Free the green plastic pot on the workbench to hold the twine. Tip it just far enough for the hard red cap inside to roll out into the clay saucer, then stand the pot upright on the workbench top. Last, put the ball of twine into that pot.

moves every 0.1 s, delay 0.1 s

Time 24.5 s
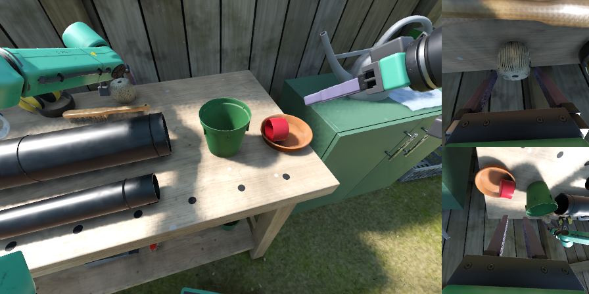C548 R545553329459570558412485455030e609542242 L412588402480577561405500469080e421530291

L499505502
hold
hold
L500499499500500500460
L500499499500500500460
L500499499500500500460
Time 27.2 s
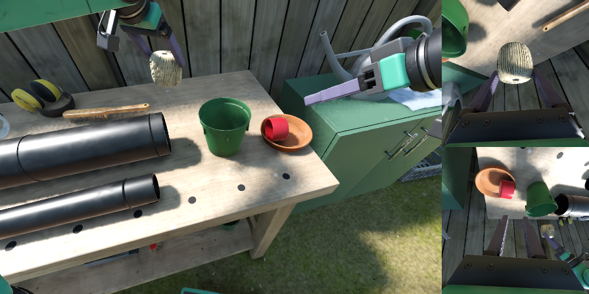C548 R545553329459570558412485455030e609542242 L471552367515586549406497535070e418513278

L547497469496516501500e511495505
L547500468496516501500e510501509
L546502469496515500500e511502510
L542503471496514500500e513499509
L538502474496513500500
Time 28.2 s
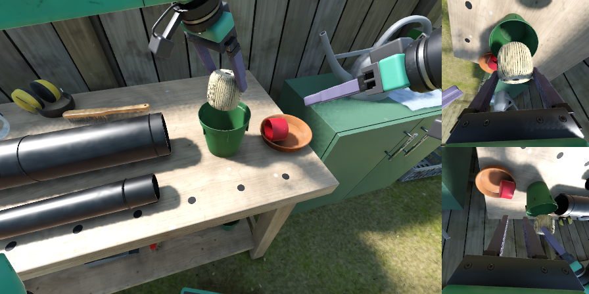C548 R545554329459570558412485455030e609542242 L504554346529590532426500567070e427511282

hold
hold
hold
R499499499 L498498498
hold
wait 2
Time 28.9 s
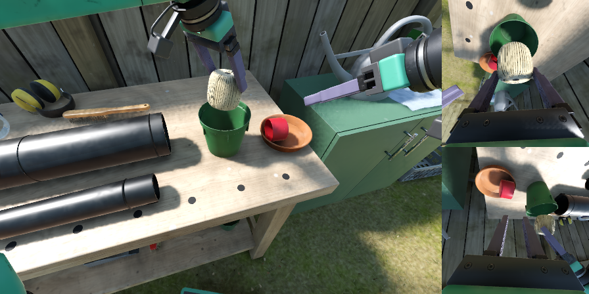C548 R545554329459570558412485455030e609542242 L504553345530590532426501567070e427511282

hold
L499507498
L499515498500500501500
L499525498
L498533498
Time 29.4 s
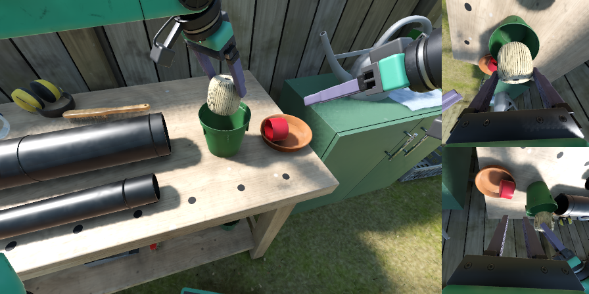C548 R545554329459570558412485455030e609542242 L504558345529590532426500567070e426512282

L498537497499500501500
L498537497
L498535497
L498532497500500501500
L499525498e500509507
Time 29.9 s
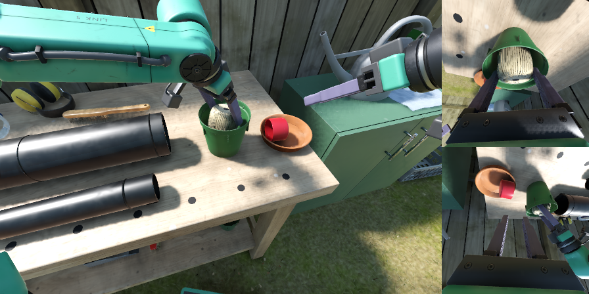C548 R545554329459570558412485455030e609542242 L503577344528591531426500567070e424516284

L499518498499501500500e500508506
L499512499e500505504
L499509499500500500510e501503502
L499505498500500500506
L499501498500500500500
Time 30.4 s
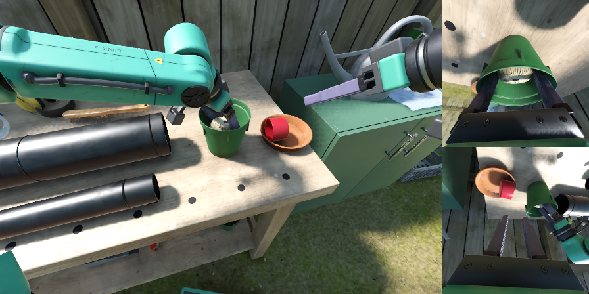C548 R545553329459570558412485455030e609542242 L503586344527591530426500567078e424518287

hold
hold
hold
hold
hold
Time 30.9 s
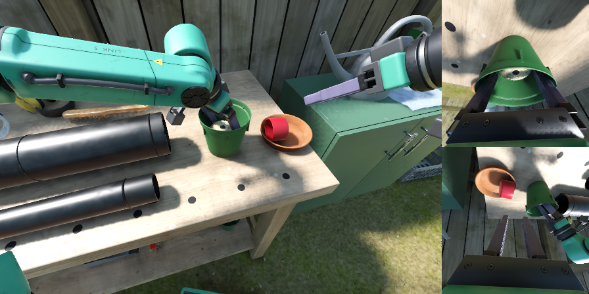C548 R545553329459570558412485455030e609542242 L503586344527591530426500567076e424518287

hold
L500490499
L500480499
L499468499
L499460499
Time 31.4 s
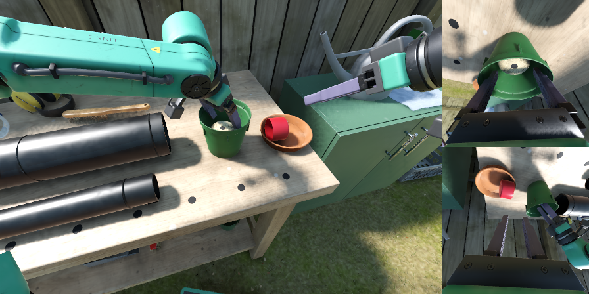C548 R545553329459570558412485455030e609542242 L503581344527591530426500567076e424517286

L498454497
L496452495
L494452493
L492456491
L493466492
